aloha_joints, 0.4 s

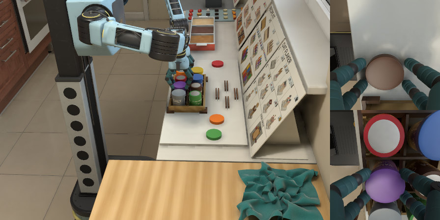R joints 86 25 -107 115 78 -75 92, 350 -35 843, 1 0 -100, 100 0 1, 38, tips 19 -26 130, 19 28 130, -19 28 131, -19 -28 130. L joints 84 58 -117 125 -114 66 73, 341 202 788, 0 0 -100, 100 0 0, 53, tips 19 35 131, 19 -35 131, -19 -35 131, -19 35 131. Torso joints 687. Base. Camera 480 -1524 1673, -11 84 -54, 99 10 -5
[1.460, 1.012, -2.050, 2.186, -1.982, 1.149, 1.274, 0.48, 0.019, 0.035, 0.131, 0.019, -0.035, 0.131, -0.019, -0.035, 0.131, -0.019, 0.035, 0.131, 1.500, 0.442, -1.864, 2.007, 1.363, -1.305, 1.602, 0.34, 0.019, -0.026, 0.130, 0.019, 0.028, 0.130, -0.019, 0.028, 0.131, -0.019, -0.028, 0.130, 0.687, 0.000, 0.000, 0.000]

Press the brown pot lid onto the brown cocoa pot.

[1.452, 1.013, -2.054, 2.181, -1.990, 1.141, 1.274, 0.27, 0.019, 0.026, 0.131, 0.019, -0.028, 0.131, -0.019, -0.028, 0.131, -0.019, 0.027, 0.131, 1.499, 0.445, -1.864, 2.008, 1.363, -1.303, 1.600, 0.42, 0.019, -0.031, 0.130, 0.019, 0.033, 0.130, -0.019, 0.033, 0.131, -0.019, -0.033, 0.130, 0.686, 0.000, 0.000, 0.000]
